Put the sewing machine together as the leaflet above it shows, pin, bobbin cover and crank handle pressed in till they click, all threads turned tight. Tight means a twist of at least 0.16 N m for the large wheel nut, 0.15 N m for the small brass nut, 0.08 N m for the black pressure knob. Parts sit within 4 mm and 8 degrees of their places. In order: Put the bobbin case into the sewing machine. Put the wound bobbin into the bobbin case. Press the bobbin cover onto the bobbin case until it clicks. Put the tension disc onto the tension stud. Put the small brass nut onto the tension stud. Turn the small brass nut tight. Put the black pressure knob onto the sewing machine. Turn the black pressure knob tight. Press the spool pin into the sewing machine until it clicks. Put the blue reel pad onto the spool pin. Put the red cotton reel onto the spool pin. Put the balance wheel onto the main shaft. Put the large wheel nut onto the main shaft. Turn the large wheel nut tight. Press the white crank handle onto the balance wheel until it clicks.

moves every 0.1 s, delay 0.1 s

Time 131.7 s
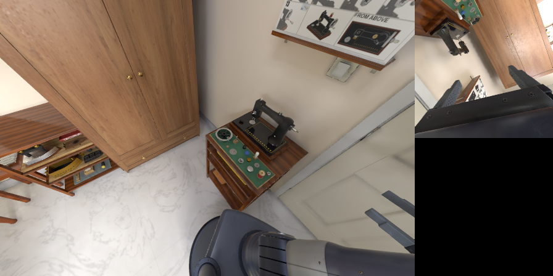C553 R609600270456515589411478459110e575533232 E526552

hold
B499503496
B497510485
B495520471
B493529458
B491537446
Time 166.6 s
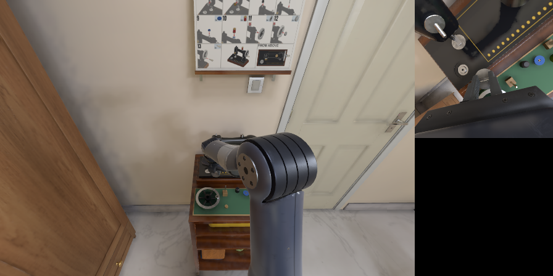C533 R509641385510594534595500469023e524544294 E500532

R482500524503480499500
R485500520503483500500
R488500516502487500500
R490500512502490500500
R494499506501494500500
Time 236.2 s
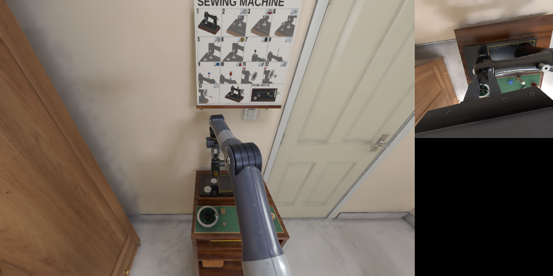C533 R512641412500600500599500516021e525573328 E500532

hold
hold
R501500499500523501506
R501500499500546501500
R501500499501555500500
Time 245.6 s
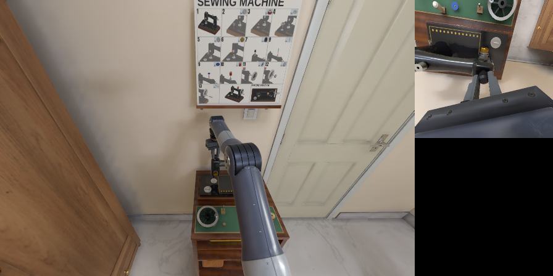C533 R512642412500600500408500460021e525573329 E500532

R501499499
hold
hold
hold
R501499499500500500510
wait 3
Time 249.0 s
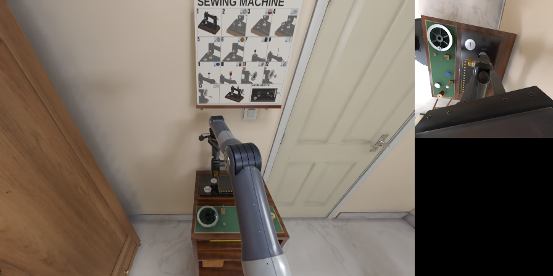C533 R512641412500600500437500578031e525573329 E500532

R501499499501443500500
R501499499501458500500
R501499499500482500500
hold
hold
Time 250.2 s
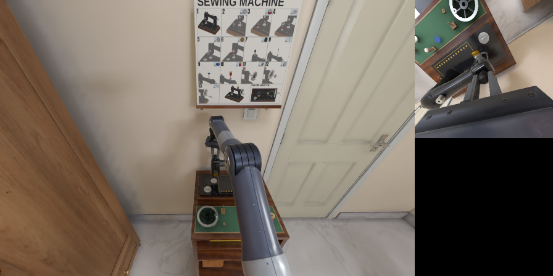C533 R512642412500600500404500529021e524573329 E500532

R501499499500526500496
R500499499501547500500
R500499499501556500500
R500499499500557501500
R500499499500557501500
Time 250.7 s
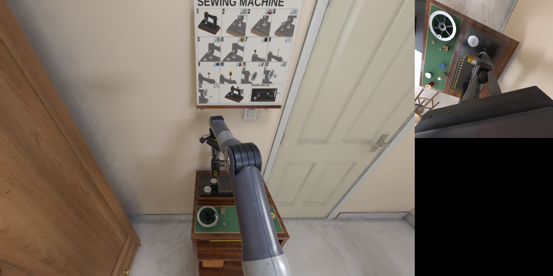C533 R512642412500600500453500588021e524573329 E500532

R500499499500557501500
R500499499500557500500
R500499500500558500500
R500499500501558501500
R500499500501556501500
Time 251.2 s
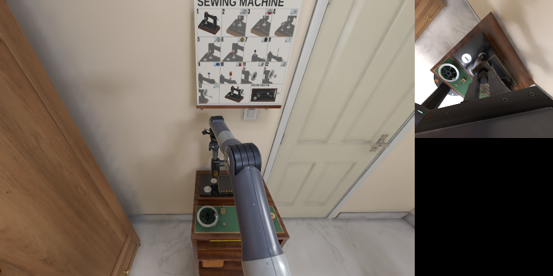C533 R512642412500600500556500583021e524573329 E500532

R500499500500557500500
R500499500500557500500
R500499500501557501500
R500499500501557501500
R500499500500557500500
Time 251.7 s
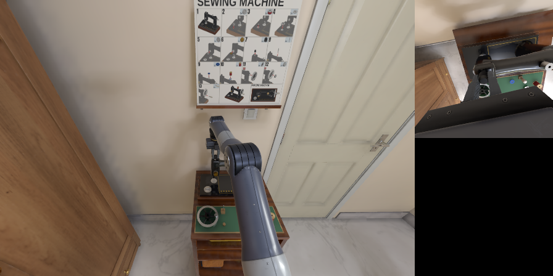C533 R512642412500600500600500491021e524573329 E500532

R501499500500558500500
R501499500501558500500
R501499500501556500500
R501499500501557500500
R501499500501557501500
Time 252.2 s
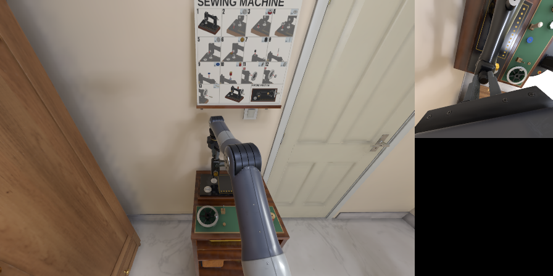C533 R512642412500600500540499408021e524573329 E500532

R501499500501558501500
R501499500500556500500
R501499500500557500500
R501499499501558500500
R501499499501557500500
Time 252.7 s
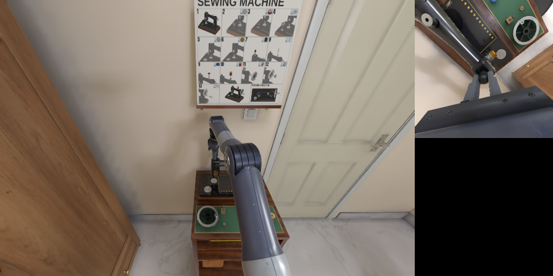C533 R512642412500600500438500422021e525573329 E500532

R501499499500552500500
R501499499500531500500
R501499499500511500500
hold
hold
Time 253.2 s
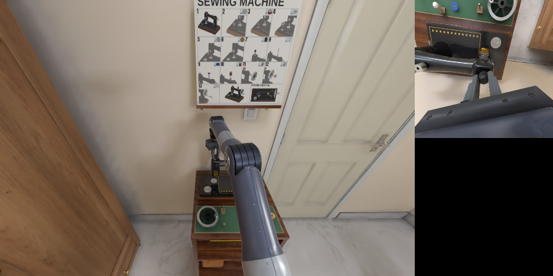C533 R512642412500600500408500460021e525573329 E500532

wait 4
R501499498500500500510
hold
hold
hold
R501499499500494500500
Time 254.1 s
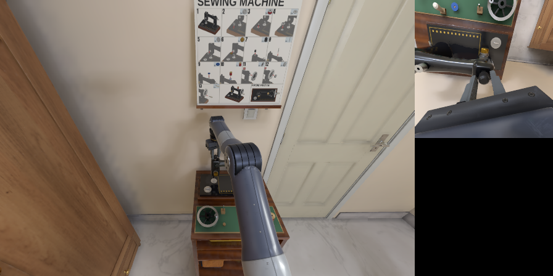C533 R512642412500600500408500460031e525573329 E500532

R501499499500473500500
R501499499500452500500
R500499499500442500500
R500499499501442500500
R501499499500442500500
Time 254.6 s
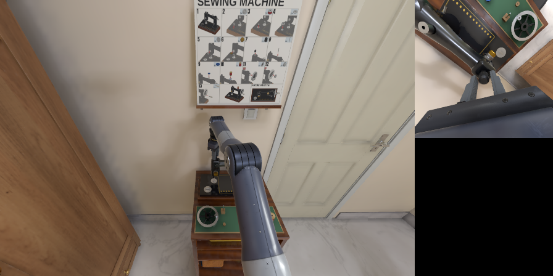C533 R512642412500600500467500406031e525573328 E500532

R501499499500441500500
R501499499500442500500
R501499499500442500500
R501499499500441500500
R501499499500440500500
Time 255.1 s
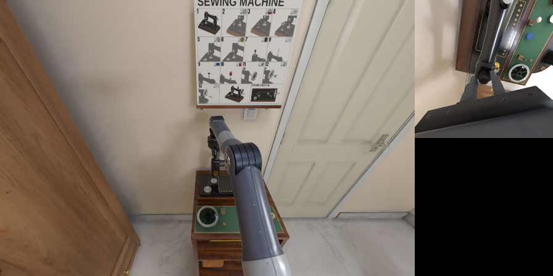C533 R512642412500600500569500428031e525573329 E500532

R501499499500441500500
R500499499500442500500
R500499499500440500500
R501499499500441500500
R501499499500442500500
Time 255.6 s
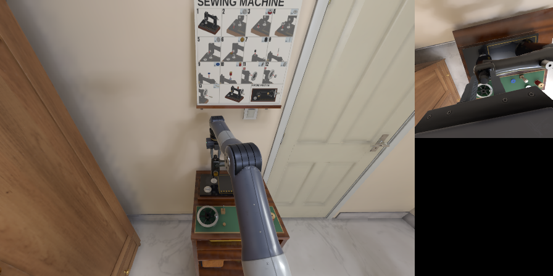C533 R512642412500600500595500531031e525573329 E500532

R501499499501442500500
R500499499501441500500
R501499499500441499500
R501500499500442499500
R501500499500440500500
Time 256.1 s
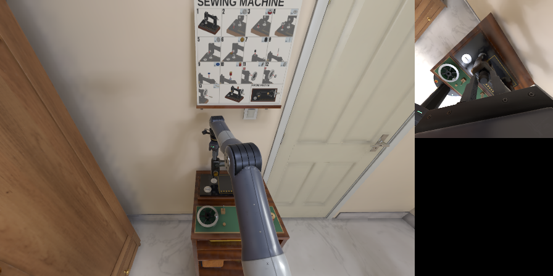C533 R512642412500600500515500599031e525573329 E500532

R501499499500441500500
R501499499500441500500
R500499499501442500500
R500499499501440500500
R501499498500441500500
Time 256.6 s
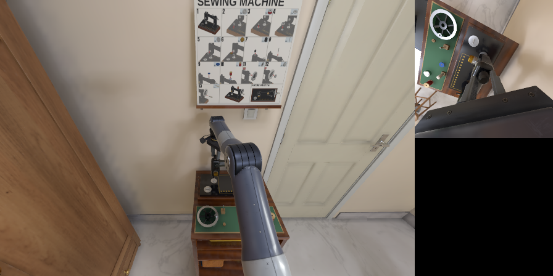C533 R512642412500600500418500558031e525573329 E500532

R501499499500447500500
R501499499500468500500
hold
hold
R500499499500500500487
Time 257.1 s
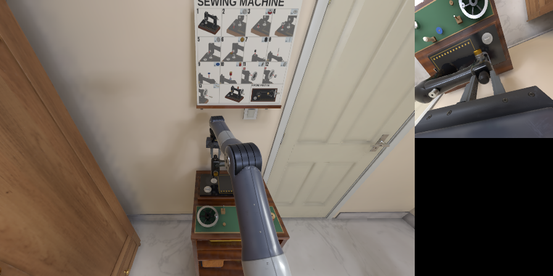C533 R512642412500600500401500511031e525573329 E500532

hold
R501499499
hold
hold
R501499499501515500495
R501499499501539500500
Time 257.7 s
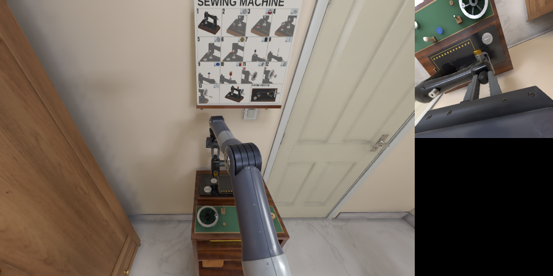C533 R512642412500600500401500514021e525573328 E500532

R501500499500554500500
R501500499500558501500
R501500499500558501500
R501500499500557500500
R501499499500557500500
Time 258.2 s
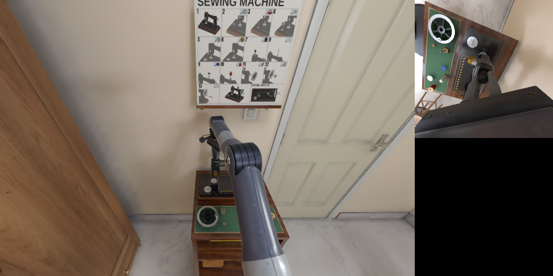C533 R512642412500600500458500591021e525573329 E500532

R501499499500558501500
R501499499500559501500
R501499499500558500500
R501499499500558500500
R501499499500557501500
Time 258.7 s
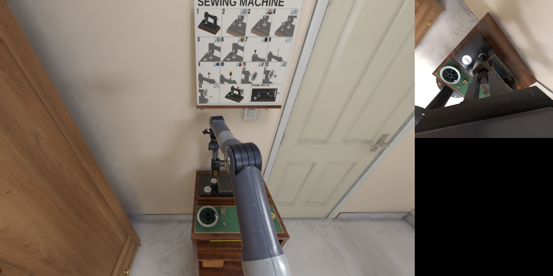C533 R512642412500600500561500579021e525573329 E500532

R501499499500558500500
R501499499500558500500
R501499499500558501500
R501499499500558501500
R501499499500558500500
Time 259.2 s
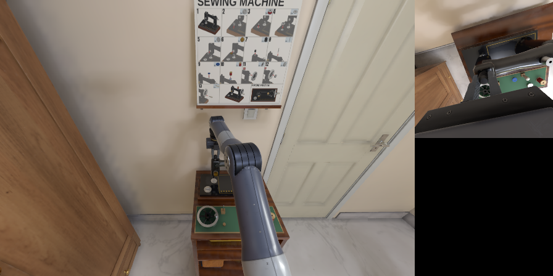C533 R512642412500600500598500482021e525573329 E500532

R501499499500558500500
R501499499501558501500
R501499499501558501500
R501499499500558500500
R501499499500558500500
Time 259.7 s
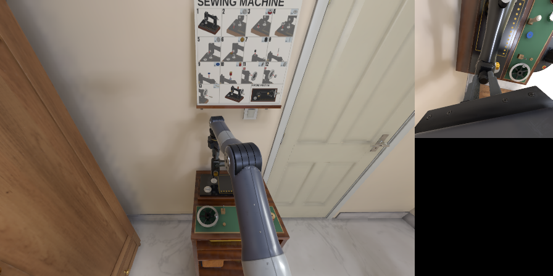C533 R512642412500600500530500405021e525573329 E500532

R501499499500559500500
R501499499500558501500
R500499499501543500500
R500499499501520500500
R500499499500505500500
